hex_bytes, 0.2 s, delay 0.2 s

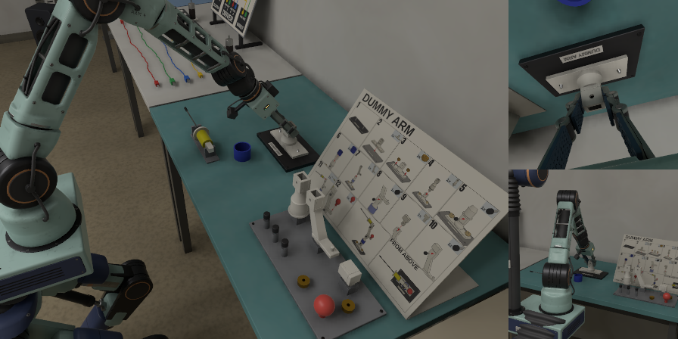R 100 638 963, 58 77 26, -42 0 91, 32. Base. Camera 716, 0 64 77, 100 0 0

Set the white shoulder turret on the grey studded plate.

80780380B800800800D55800800800
